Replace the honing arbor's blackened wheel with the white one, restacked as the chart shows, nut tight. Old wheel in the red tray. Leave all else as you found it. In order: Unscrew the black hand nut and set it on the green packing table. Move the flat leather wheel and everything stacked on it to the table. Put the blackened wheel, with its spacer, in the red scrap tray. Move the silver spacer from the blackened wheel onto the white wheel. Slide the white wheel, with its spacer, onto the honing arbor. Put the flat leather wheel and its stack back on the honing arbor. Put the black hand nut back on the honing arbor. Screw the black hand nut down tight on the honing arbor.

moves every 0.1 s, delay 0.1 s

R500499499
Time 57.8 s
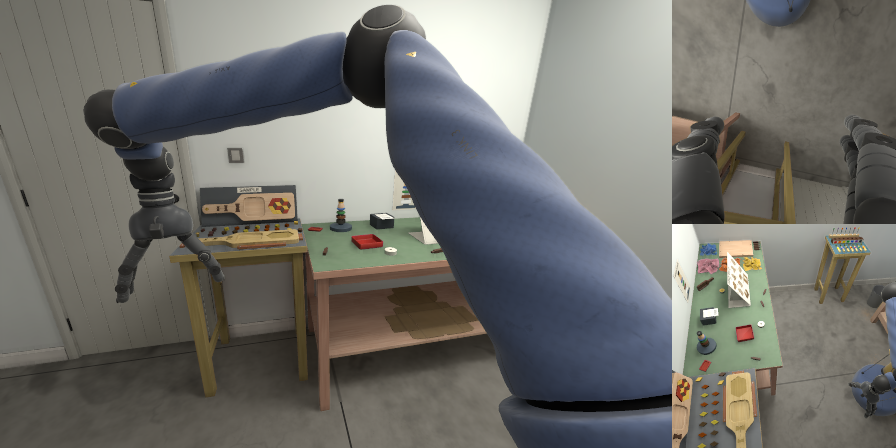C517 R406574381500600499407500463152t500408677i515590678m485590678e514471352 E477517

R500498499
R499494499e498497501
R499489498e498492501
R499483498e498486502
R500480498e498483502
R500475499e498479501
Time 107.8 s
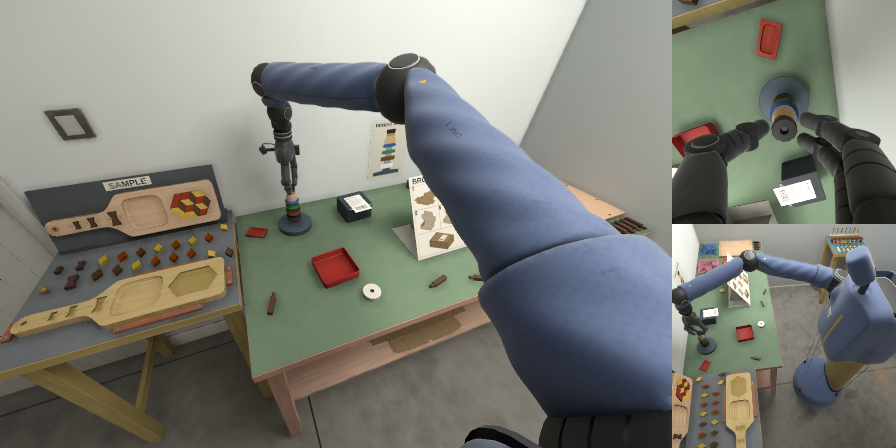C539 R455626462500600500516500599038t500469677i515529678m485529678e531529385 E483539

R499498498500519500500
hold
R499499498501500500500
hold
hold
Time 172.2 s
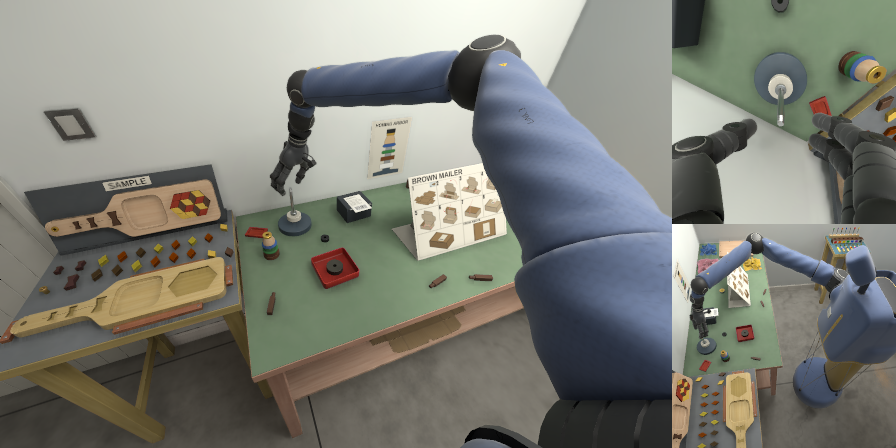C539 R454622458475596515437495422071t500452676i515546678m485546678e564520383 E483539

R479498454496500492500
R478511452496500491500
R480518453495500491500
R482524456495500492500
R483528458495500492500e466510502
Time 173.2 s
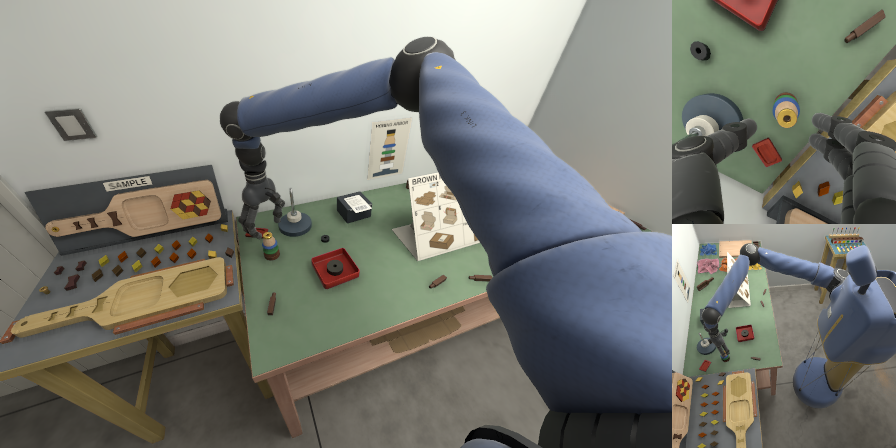C539 R438642420499600500436500423071t500452676i515546678m485546678e537524384 E483539

R500502497500500499500
hold
R498498499500500500500
R499499499
hold
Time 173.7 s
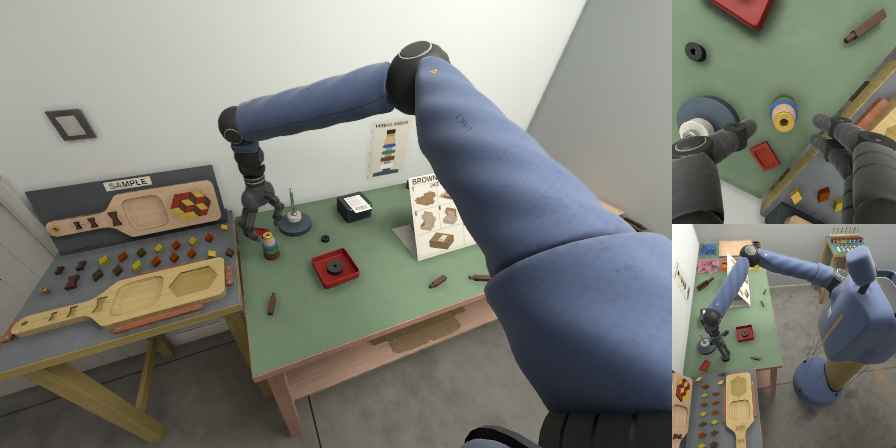C539 R438643420500600500436500423071t500452676i515546678m485546678e536524384 E483539

hold
hold
R499510498
R499523498
R500535499
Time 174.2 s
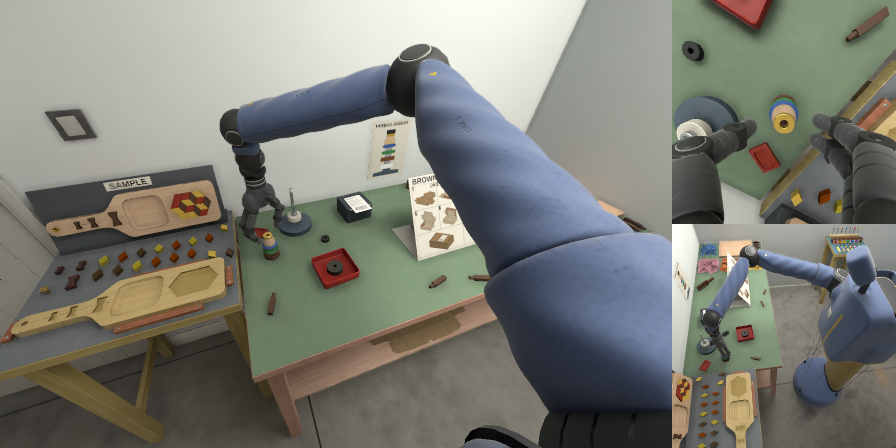C539 R438648420500600500436500423071t500452676i515546678m485546678e536527385 E483539

R500539500e494526504
R500541499e492524503
R499537498e494525503
R500527498e494520502
R500516498e495514501
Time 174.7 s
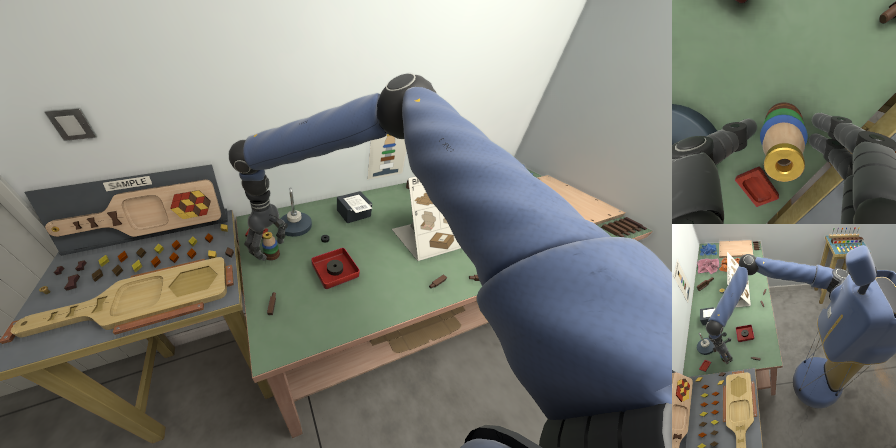C539 R438668420500600500436500423071t500452676i515546678m485546678e533538387 E483539

R499509499e497511501
R499507499
R500504499
hold
hold
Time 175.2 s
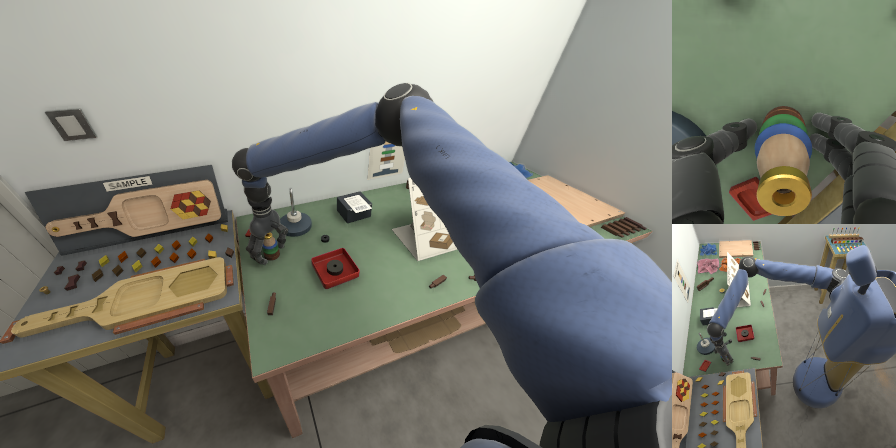C539 R438671420499600500436499423071t500452676i515546678m485546678e533541387 E483539

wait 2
R499500499i500501501
R499499499t500504500i500496500m500496500
Rt500505500i500495500m500495500
R500499499t500505500i500495500
Rt500505500i500495500m500495500
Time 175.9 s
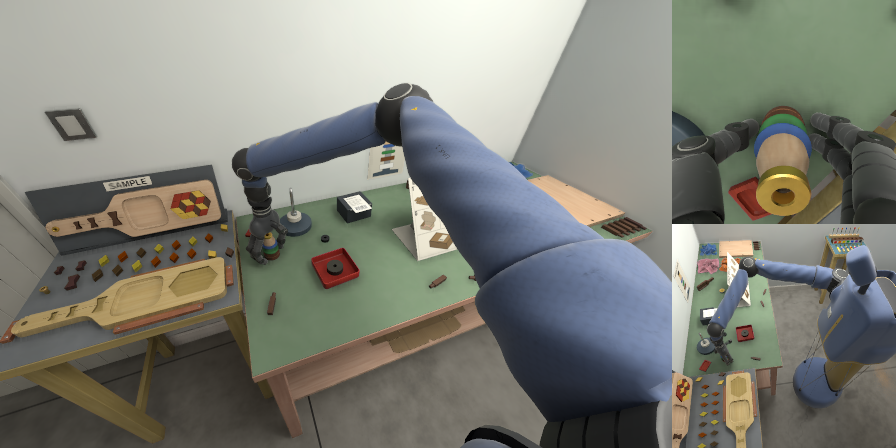C539 R438671420499600499436499423064t500457677i515543678m485543678e533541387 E483539

Rt500505500i500495500m500495500
Rt500505500m500495500
Rt500505500i500495500m500495500
Rt500499500i500495500m500495500
Rt500499500m500495500
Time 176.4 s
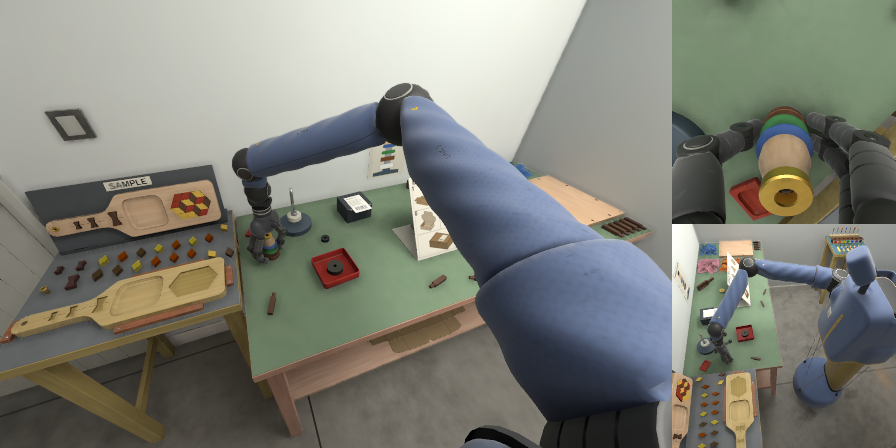C539 R438671420500600500436499423053t500461677i515537678m485536678e533541387 E483539

Ri500495500m500495500
Ri500495500m500501500
Rm500501500
Rt500503500i500499500m500498500
Rt500510498i500494499m500493499
Rt500515496i500489497m500488497
Rt500516496i500487497m500488497
Ri500487497m500487497
hold
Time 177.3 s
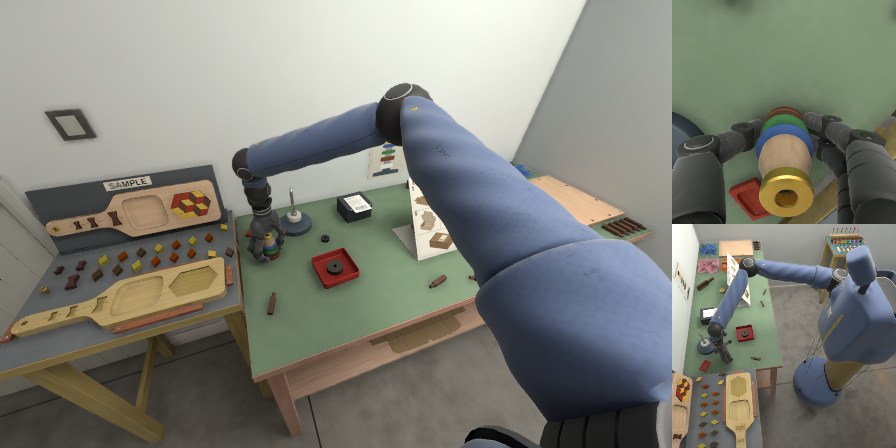C539 R438671420499600500436499423048t500464676i515534678m485534678e533541387 E483539

hold
R500493499
R500486500
R501475504500499500500
R503467508500497500500
R505462513500495499500
R506460516500493499500e499477496
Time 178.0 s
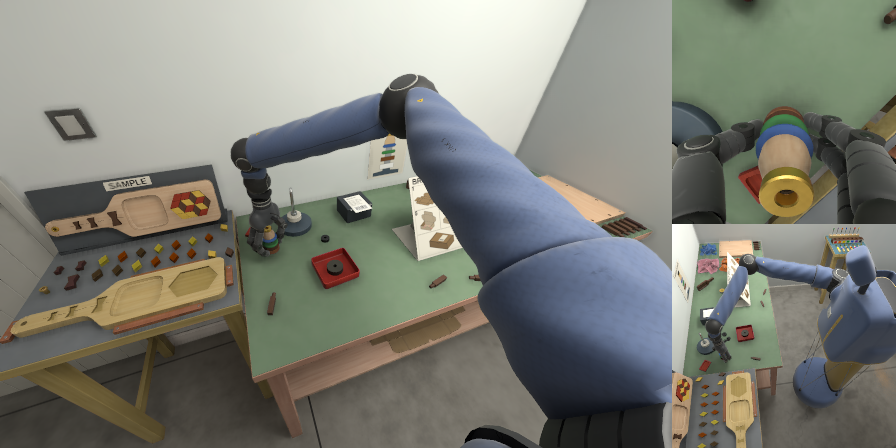C539 R439661422499600500439500421048t500463676i515533678m485534678e535533386 E483539

R506460518500493500500e499475495
R507459519500493500500
R507460518500493500500
R507459519500493499500
R507460519500493499500
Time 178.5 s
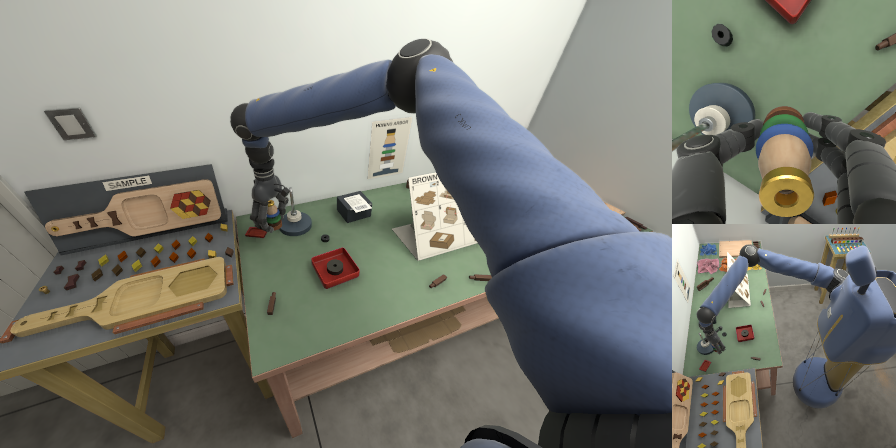C539 R443638434500600500450499413048t500463676i515533678m485534678e536520383 E483539

R507460519500493500500
R508462521501493500500e494481494
R510465524501492499500e490482493
R511471529500492499500e487489494
R513480534500492500500e484497497
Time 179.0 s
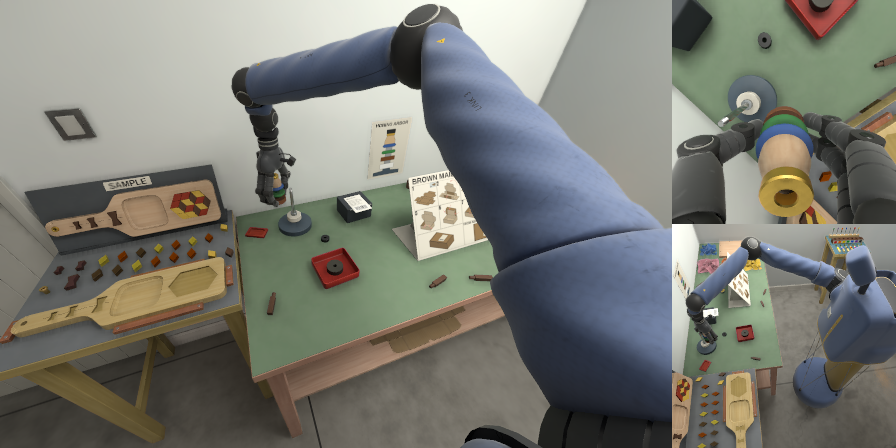C539 R448621445500600500462500408048t500463676i515533678m485534678e534510380 E483539

R514491537500492500500
R514500536501492500500
R510507526501494499500
R505510515501496499500
R501506505
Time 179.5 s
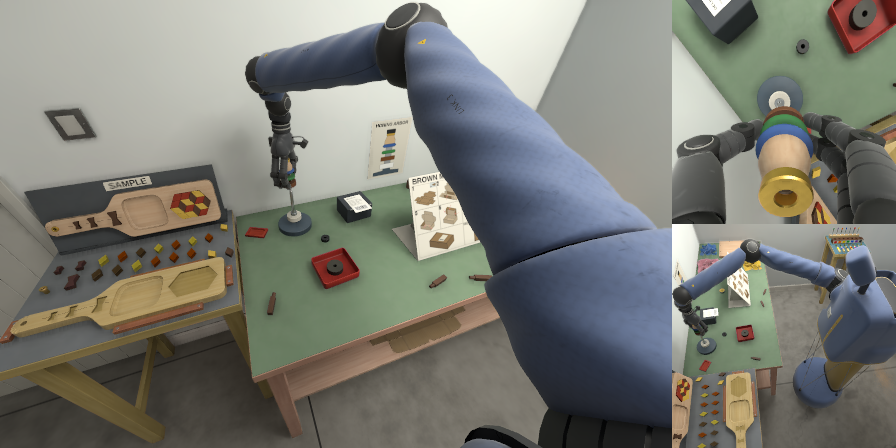C539 R455620462500600499474499403048t500463676i515533678m485534678e527513380 E483539

R501501500
hold
hold
hold
hold
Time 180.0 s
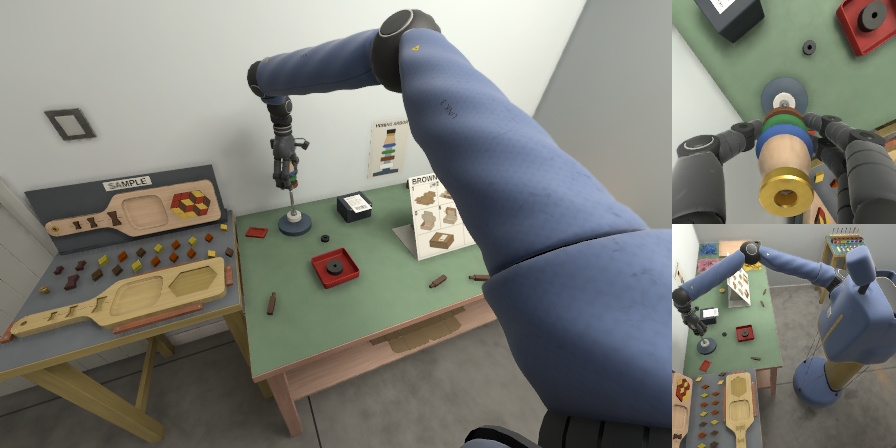C539 R455622463500600500475500403048t500463676i515533678m485534678e527513380 E483539

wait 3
R500499498
R500501498
R500503498
R500504498
R499504498
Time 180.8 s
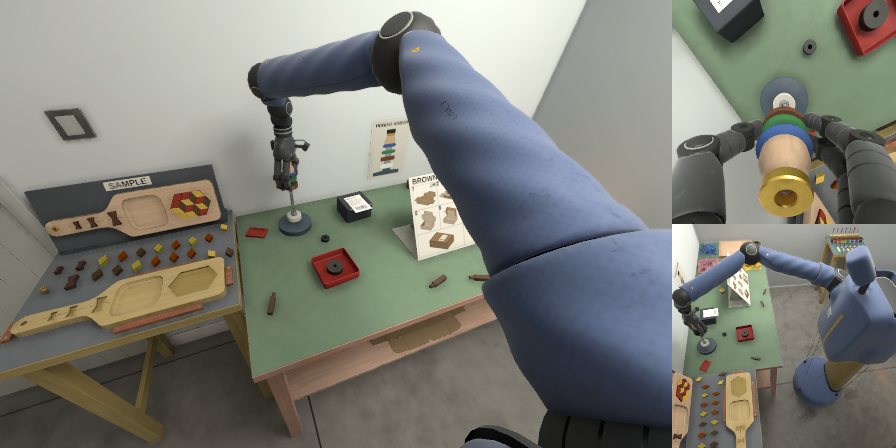C539 R455624463500600500475500403048t500463676i515533678m485534678e528514380 E483539

R499504498
R499503498
R500503498
R500502498
hold
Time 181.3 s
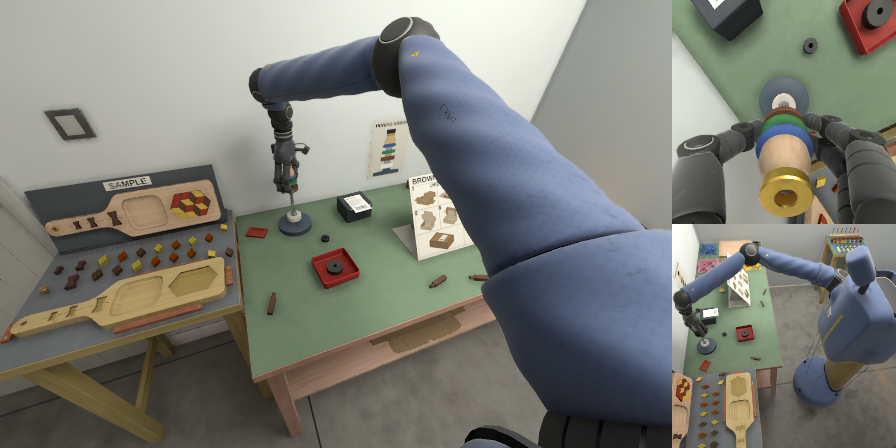C539 R455627462500600500475500403048t500463676i515533678m485534678e528516381 E483539

hold
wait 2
R499508499
R500518499
R500525498
R500525498
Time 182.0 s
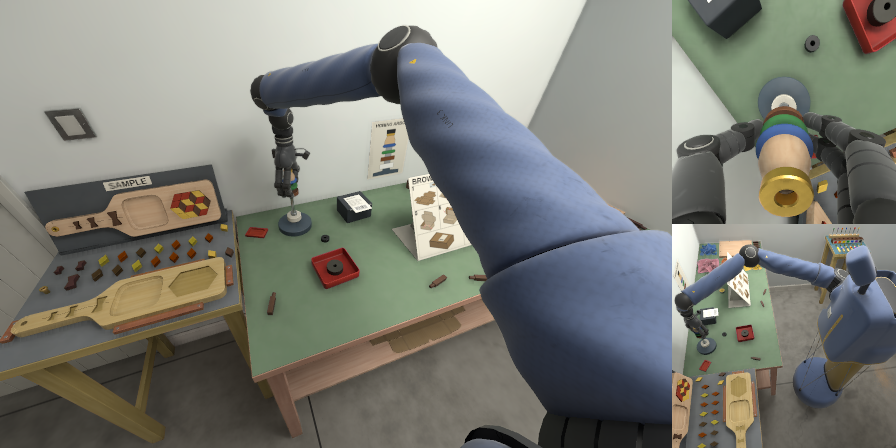C539 R455633463500600500475500403048t500463676i515533678m485534678e528520382 E483539

R500525498
R499524498
R499524498
R499524498
R500520498
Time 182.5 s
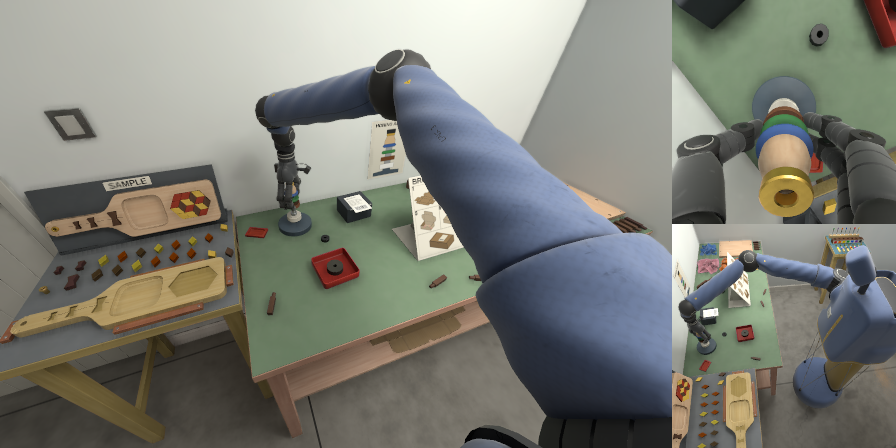C539 R455647463500600500475500403048t500463676i515533678m485534678e528529384 E483539

R500515498e494511501
R500509498e494510501
R499505498e494508500
R500502499
hold
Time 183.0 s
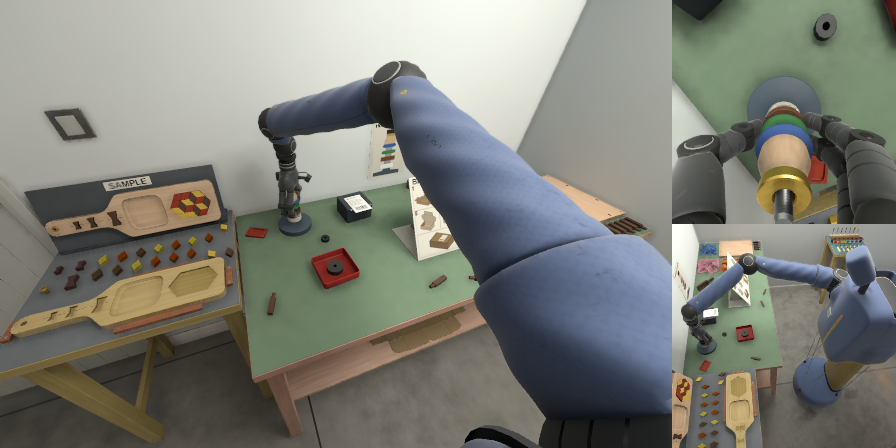C539 R455653463500600500475500403048t500463676i515533678m485534678e527531384 E483539

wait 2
Rt500508499i500494499m500494499
R499498498t500499500i500499500m500499500
Rt500499500i500501500m500501500
Rt500498500i500503500m500503500
Rt500497500i500504500m500504500
R500497498t500492500i500510500m500509500
R500487498m500509500
R500474499t500496500
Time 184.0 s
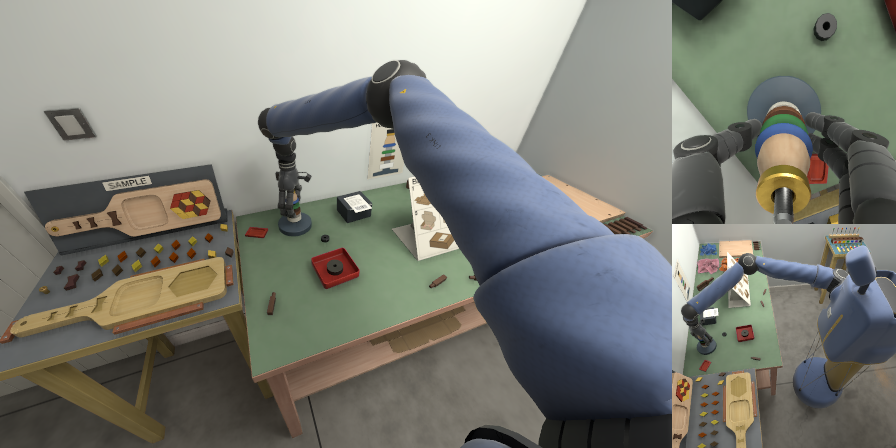C539 R455652462500600500475500403062t500456677i515541678m485540678e528530384 E483539

R499462499
R499456498t500504500i500496500m500496500
R500454498t500512500i500488500m500488500
R501455498t500504500i500497500m500497500
R504460495t500502500i500498500m500498500
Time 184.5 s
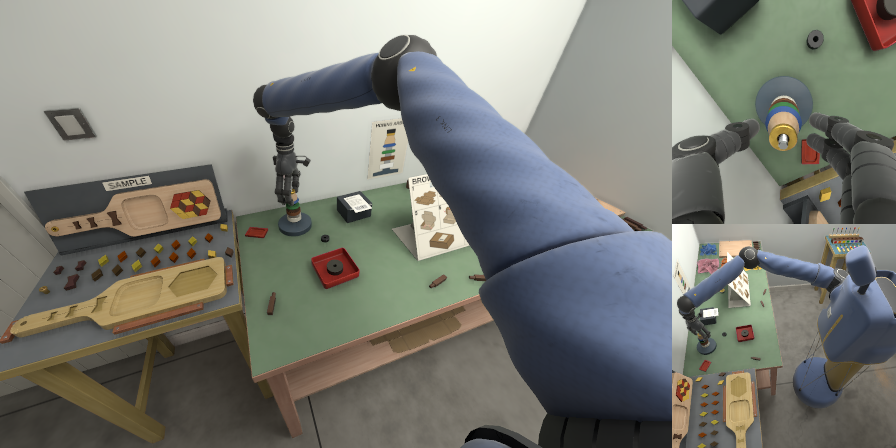C539 R455632462500600500475500403055t500461677i515538678m485538678e529518382 E483539

R509467492500499500500t500501500i500499500m500499500
R513479489500493500500t500508498i500494499m500494499
R517490487499486500500t500503500i500497500m500497500
R520497485499482500500i500499500m500499500e519488498
R522499483500481500500t500506500i500496500m500496500
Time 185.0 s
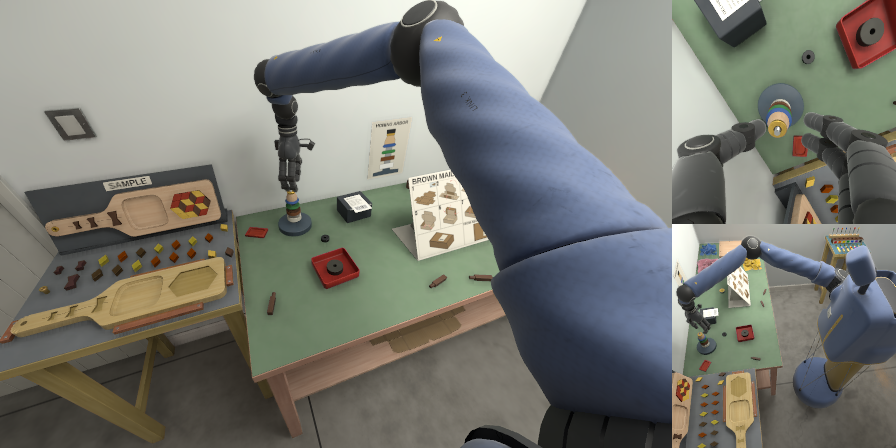C539 R461621458500600500488500401048t500465676i515535678m485535678e539508380 E483539

R523500481500481500500t500502500i500498500m500497500
R523503481500481500500t500505499i500496500m500496500
R521507484500481500500t500498500i500500501m500500501
R519511485499482499500
R517516487499482499500i500501500m500501500e516509503
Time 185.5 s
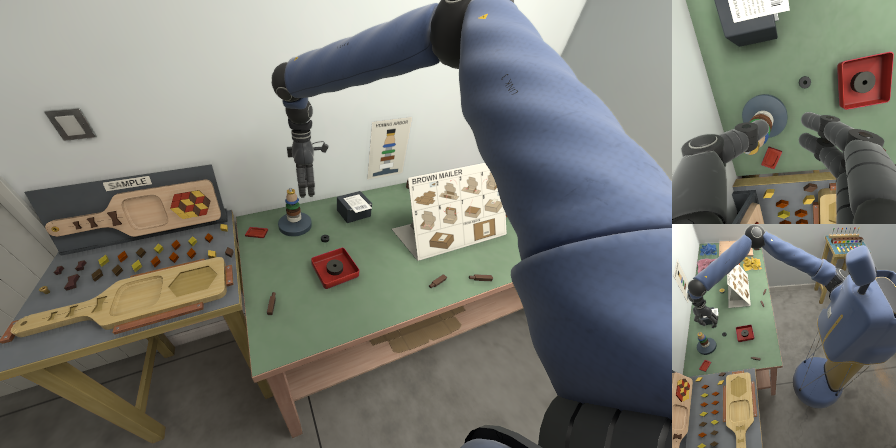C539 R473623450500600501523501403042t500468676i515532678m485532678e554503378 E483539

R513519488500482500500e518516506
R512524490500481500500e515517506
R510527492500481500500e511523508
R509528492500482500500e511527509
R508529493500482500500e508523507
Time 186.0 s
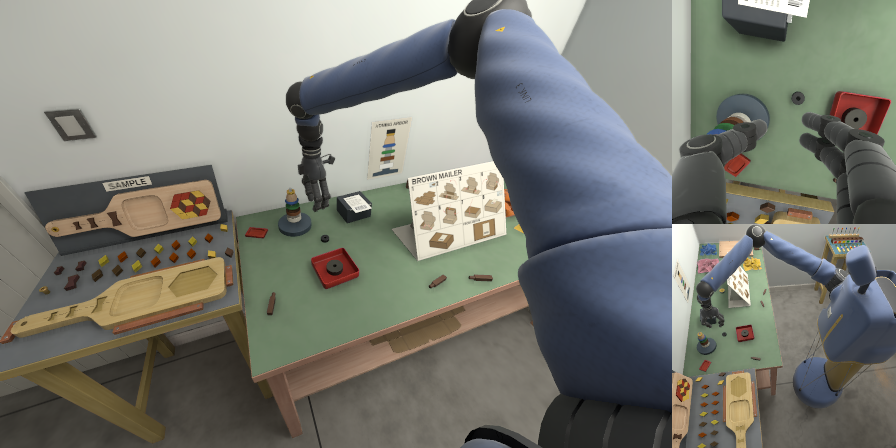C539 R480636445500600500554500416044t500466676i515533678m485533678e562512381 E483539

R508529493500481500500e506521506
R508529492500481500500e509527507
R507527493500482500500e509525506
R507527494500482500500e504520505
R505524495500483500500e503521505
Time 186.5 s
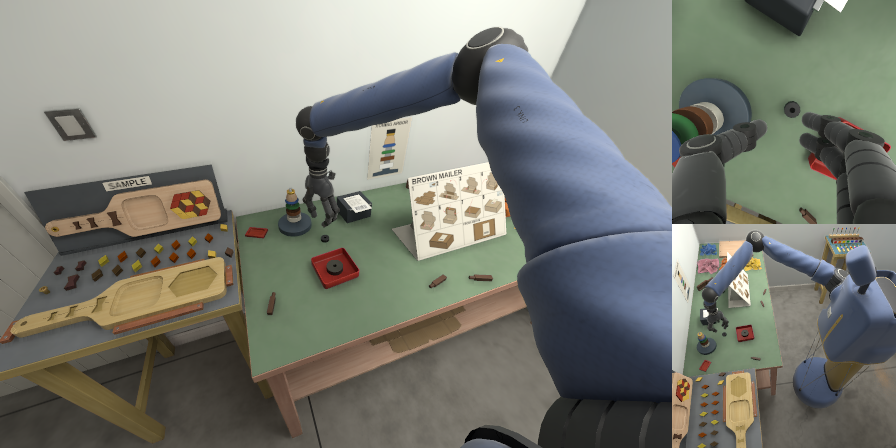C539 R484652442500600500579500438044t500466676i515533678m485533678e567521383 E483539

R505523494500484500500e506525505
R504521495500487500500e504521504
R503518496500491500500e501515503
R500509498
R499503498501499500500
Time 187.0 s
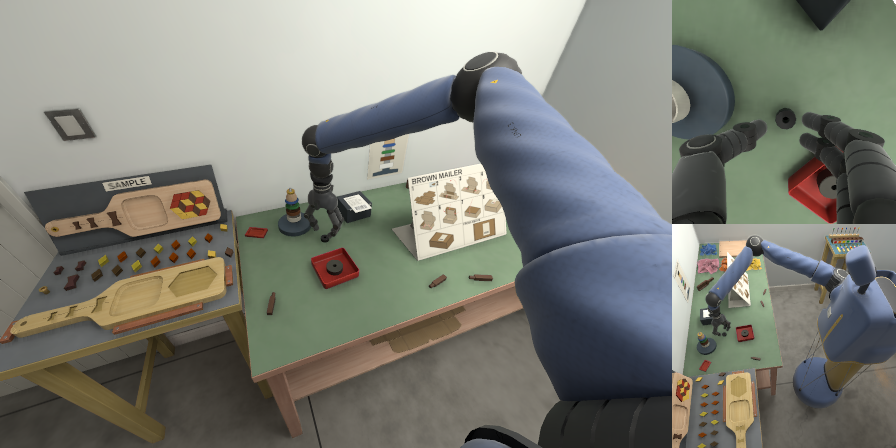C539 R486663440500600499591500458044t500466676i515533678m485533678e568529384 E483539

hold
R500498499
R500498499500500500500
hold
hold
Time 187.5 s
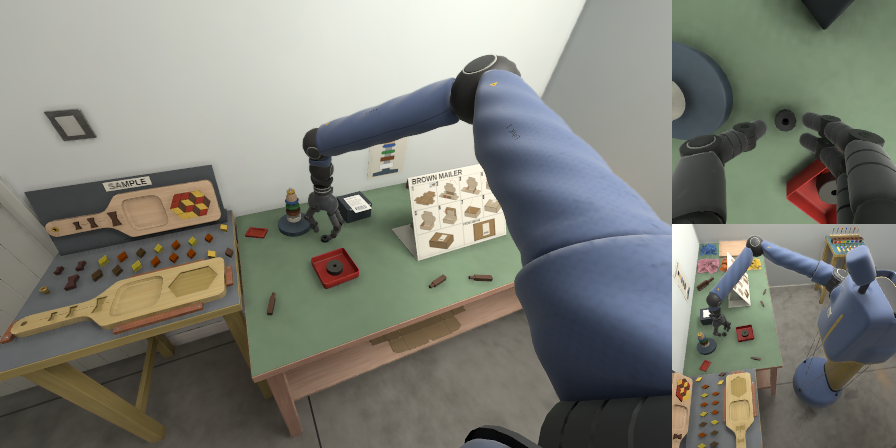C539 R486664440500600500591500459044t500466676i515533678m485533678e569529384 E483539

R499498499
R499499499
R499506499
R500513499
R500514499
R499510499
R499507498
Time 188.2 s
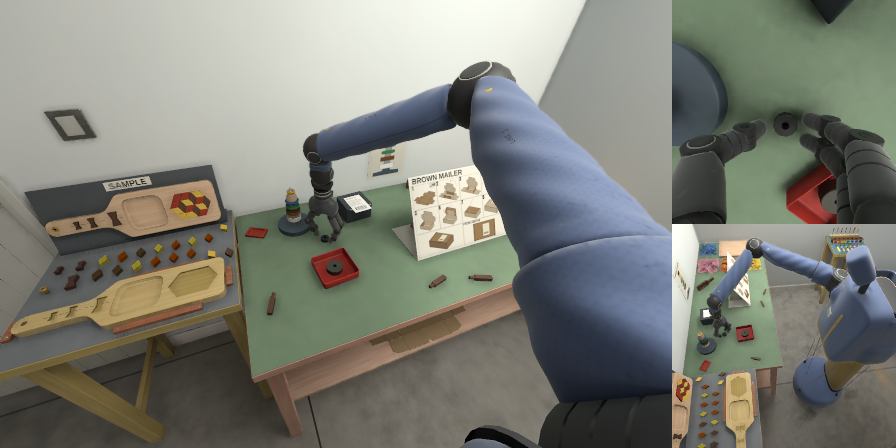C539 R486669440500600500591500459044t500466676i515533678m485533678e568533385 E483539

R500505498
R500502499
hold
hold
Rt500500501
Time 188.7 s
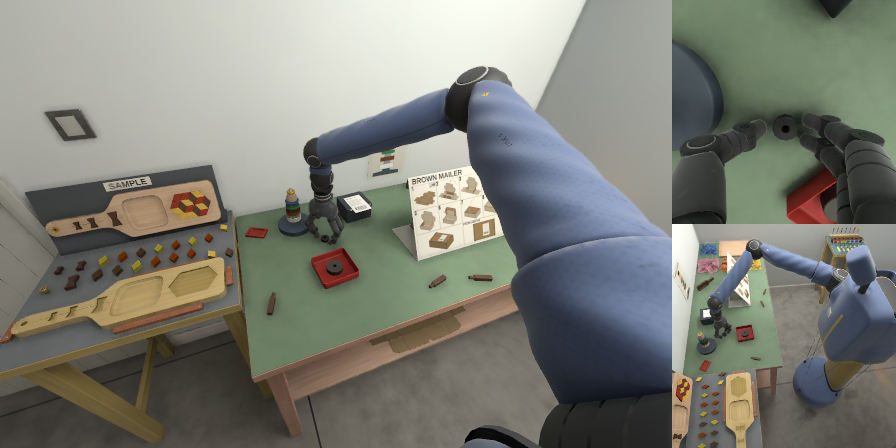C539 R486671440500600500591500459043t500467677i515533678m485533678e568534386 E483539

Rm500500501
Ri500500501
hold
Rt500499500
hold
R499500499
R499499499t500504500i500495500m500496500
Rt500505500m500495500
R500499499t500505500i500494500m500494500
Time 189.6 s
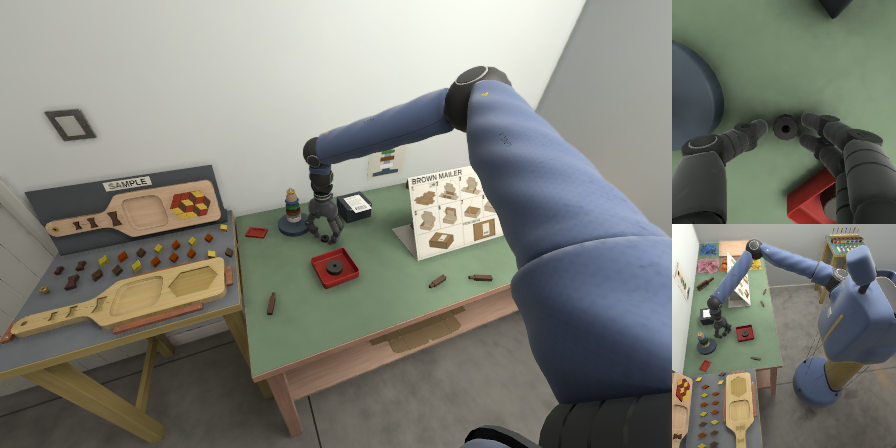C539 R486671440500600500591500459038t500469677i515530678m485530678e567533386 E483539

Rt500505500i500494500m500495500
Rt500505500i500494500m500495500
Rt500505500i500494500m500495500
Rt500505500i500494500m500495500
Rt500500499i500499500m500495500
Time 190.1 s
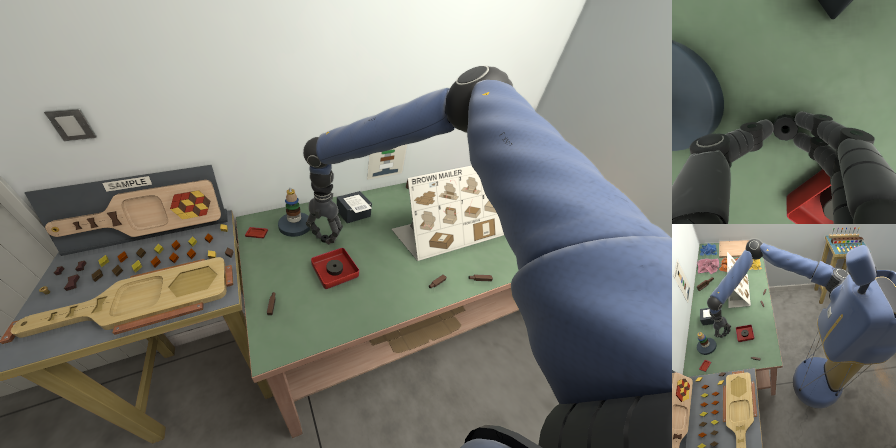C539 R486671440500600500591500459026t500475677i515523679m485523678e568533385 E483539

Rt500503499i500497499m500498499
Rt500507498i500494498m500496498
Rt500512496i500491497m500493497
Rt500513496i500490497m500491497
hold
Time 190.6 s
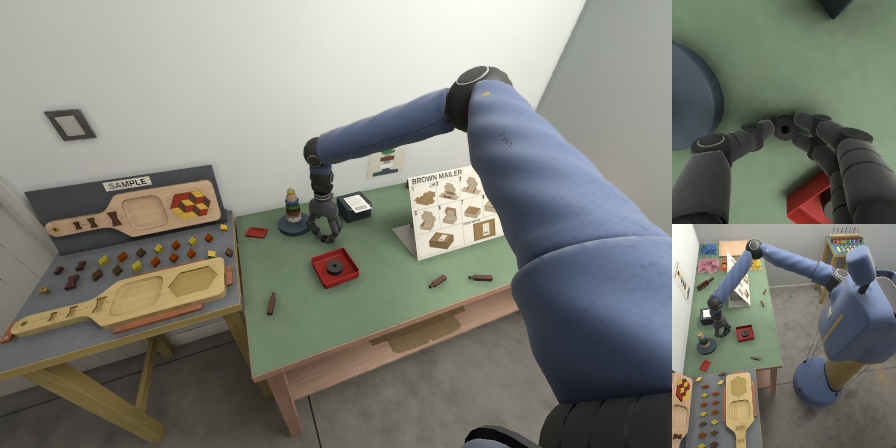C539 R486671440500600500591500459023t500476676i515522678m485522678e568534385 E483539

hold
R499492499
R499484499
R497475500500497500500
R495468501500494500500
R492461503500488500500
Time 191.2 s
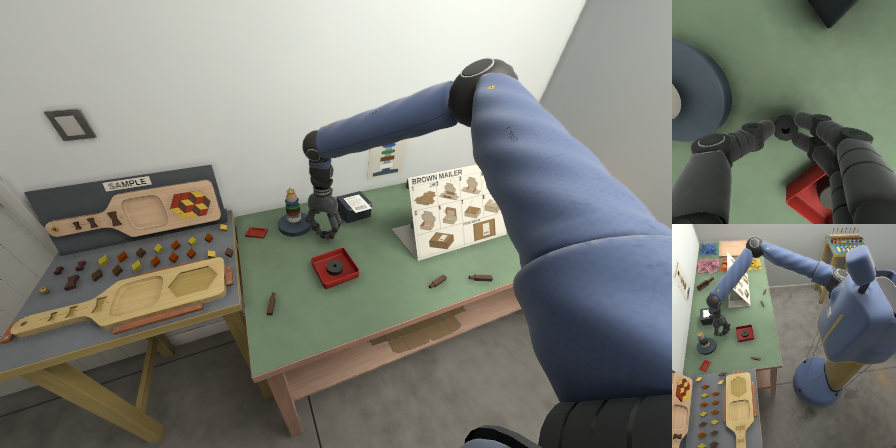C539 R485660441500600500593501464023t500476676i515522678m485522678e568528384 E483539

R491458504500483500500
R489455506500481499500e484471494
R489453507500481499500e482469493
R488451507500481500500
R488452506499480500500
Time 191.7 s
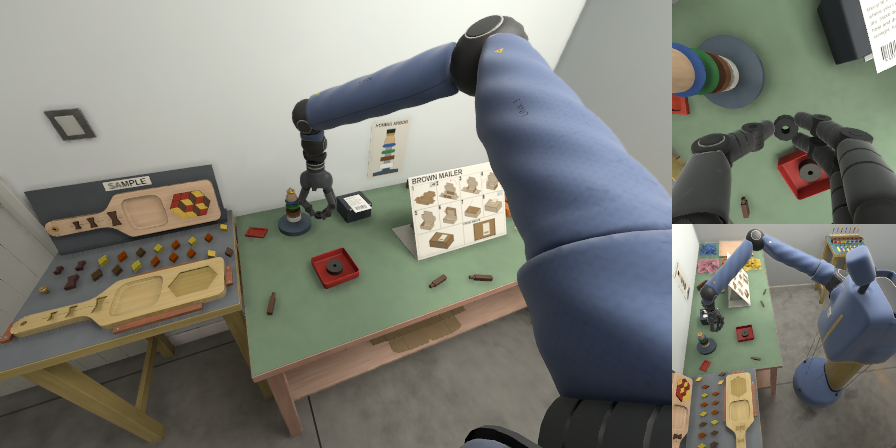C539 R480639444500600500600500495023t500476676i515522678m485522678e563512381 E483539

R487455507500480500500
R485457509500481499500
R480465512500481499500
R474474516500481500500
R468484520500481500500e457507502
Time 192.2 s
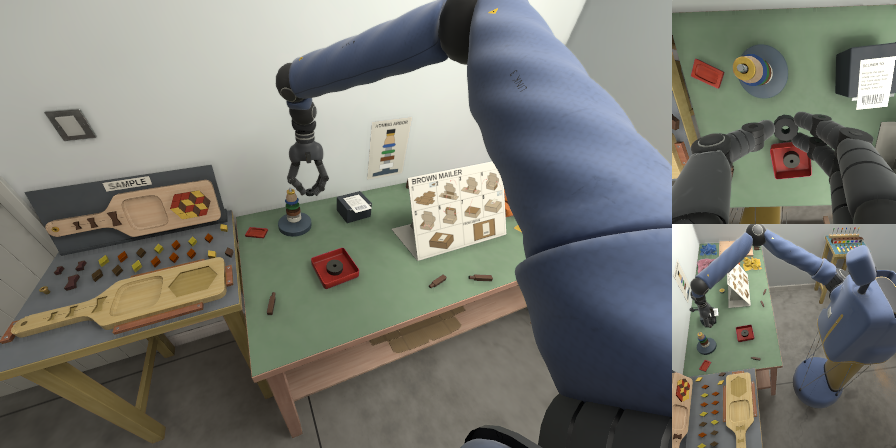C539 R471620451500600500595500530023t500476676i515522678m485522678e550501377 E483539

R466491522500481500500e452514503
R467499521501481499500e449516502
R471503518501481499500e453515499
R478507512501485500500e464515500
R486509508501491500500
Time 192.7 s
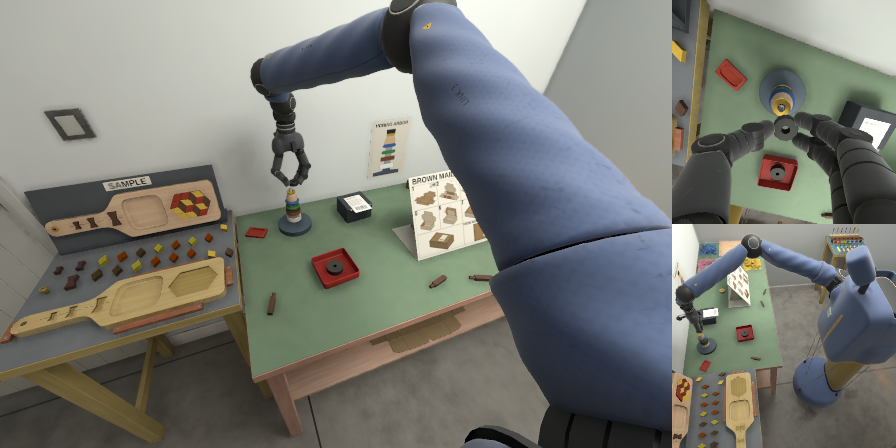C539 R457620461500600499581500559023t500476676i515522678m485522678e528506378 E483539

R494507503501496500500
R498502500
hold
hold
hold
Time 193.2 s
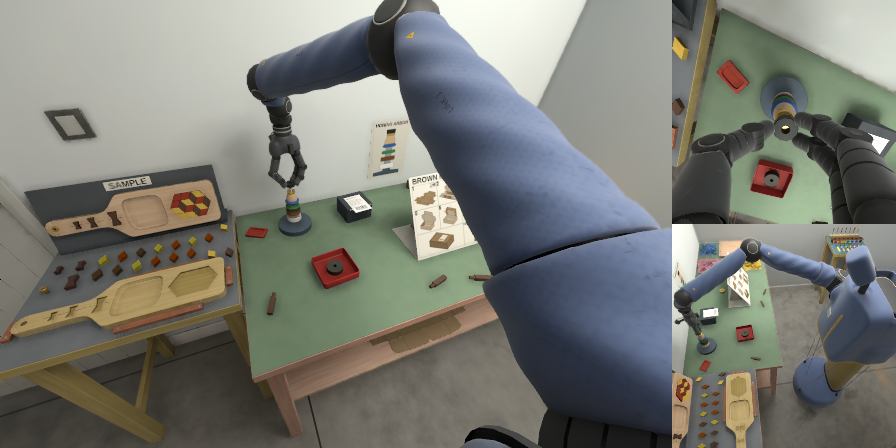C539 R455622462500600500578500562023t500476676i515522678m485522678e525508378 E483539

R499499499
R499501499
R499503498
R499504498
R500504498
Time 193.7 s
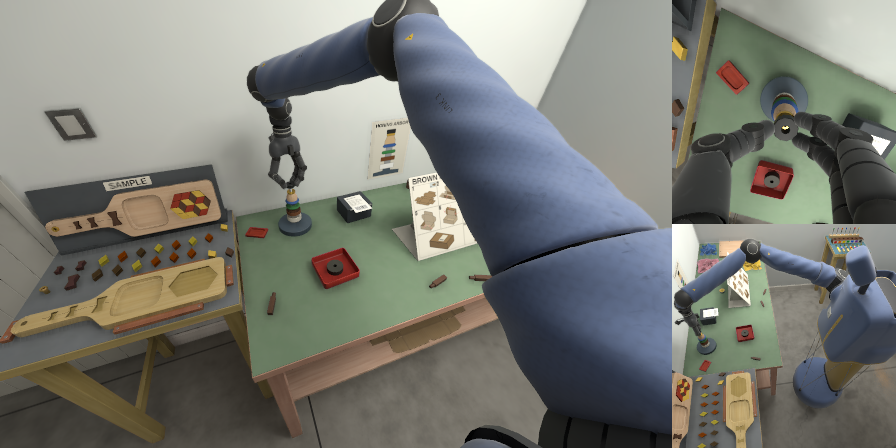C539 R455624463500600500578500562023t500476676i515522678m485522678e525509378 E483539

R500505499
R500504498
R499502498
hold
hold
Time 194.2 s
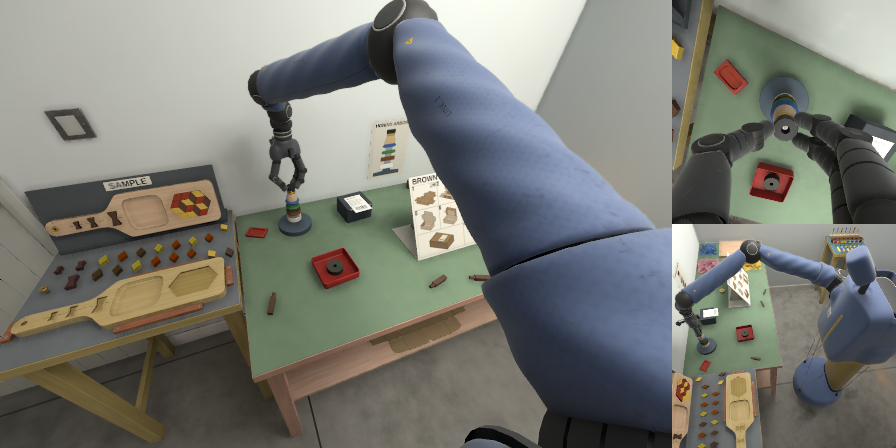C539 R455626462500600500578500562023t500476676i515522678m485522678e525510379 E483539

hold
R499499499500521500500t500510496i500491497m500493498
R499500499500543500500t500510497i500492497
R500501500500554500500t500509497
R500501500500555500500i500493498m500494498
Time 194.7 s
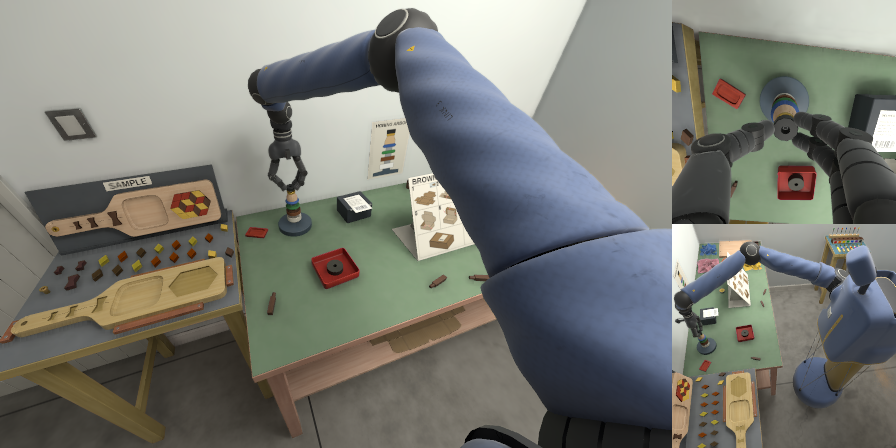C539 R455626463500600500598500518023t500476676i515522678m485522678e527515381 E483539

R500501499500554500500t500508497
R500501499501555500500
R500501499501555500500
R500501498500554500500
R500501498500553500500t500508498
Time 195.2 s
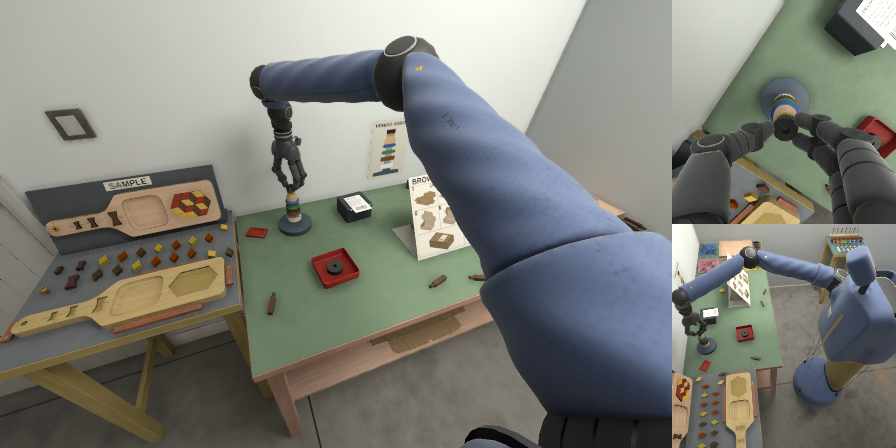C539 R455626463500600500569500428023t500476676i515522678m485522678e530524384 E483539

R500501498500552500500i500494498m500495499
R500501498500551500500
R500501498500550500500e495513502
R500501498500550500500e494508501
R500501497500550500500e494507501
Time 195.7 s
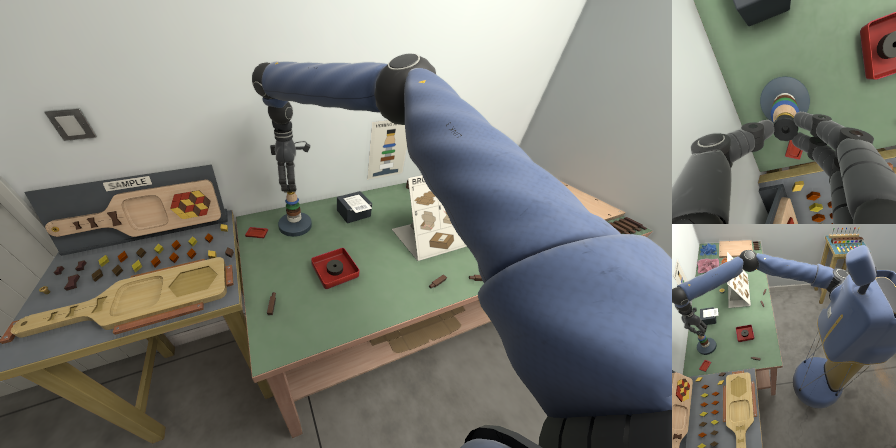C539 R455626463500600500484500401024t500476676i515522678m485522678e531529385 E483539

R499501497500550500500e495506500
R499501497500549500500e495505500
R499501497500549500500e494505500
R499501497500549500500e495505500
R499501497500550500500e495505500
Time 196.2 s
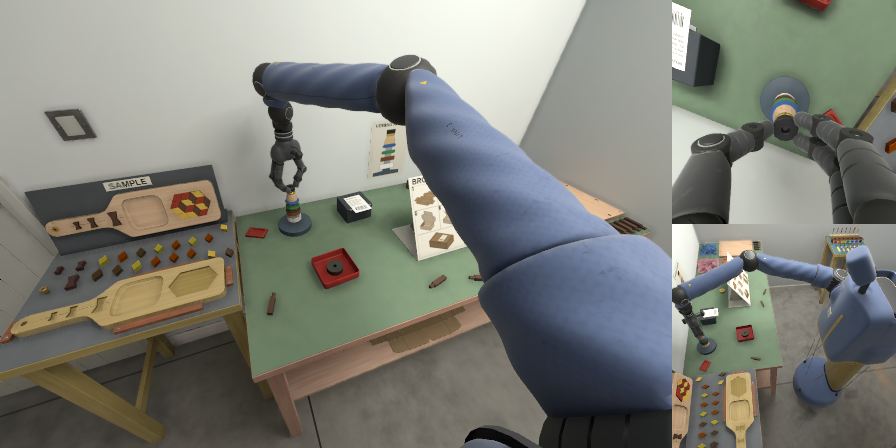C539 R455626463500600500413500450024t500476676i515522678m485522678e532529385 E483539

R499501497500550500500e495504500
R498501497500549500500e493505500
R498501497500549500500e494505500
R498501498500549500500e493506500
R498501498500549500500e493506500
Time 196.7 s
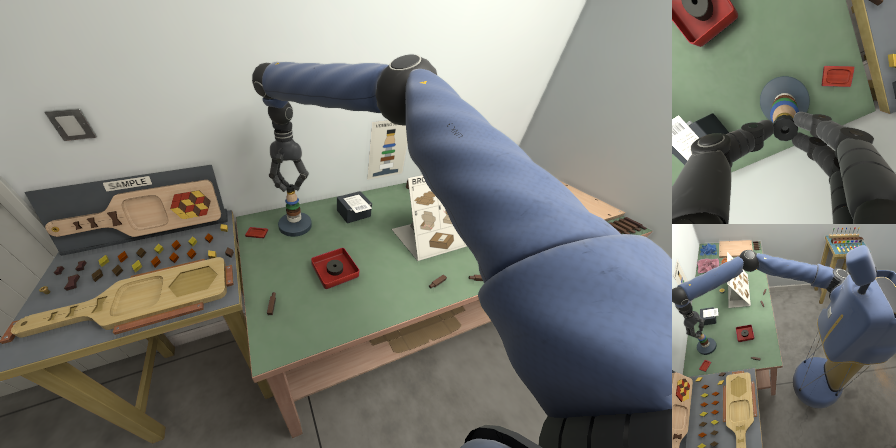C539 R455626463500600500407500537024t500476677i515522678m485522678e531529385 E483539

R498501498500550500500e495504499
R498500498501550500500e495504500
R498500498501550500500e495503500
R498499498500549500500e494503499
R498498498500549501500e493502500
